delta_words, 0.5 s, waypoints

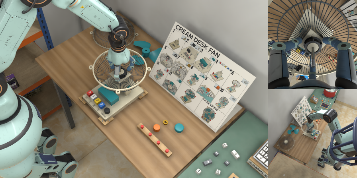R -60 1020 822, 0 100 0, 78 0 -63, 66, tips 0 -41 146, 36 20 146, -35 21 147. Base. Camera 1168, 0 81 58, 100 0 0

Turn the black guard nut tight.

R near 3 ccw 65 open 1t500499500i500500500m500500500 B500500500
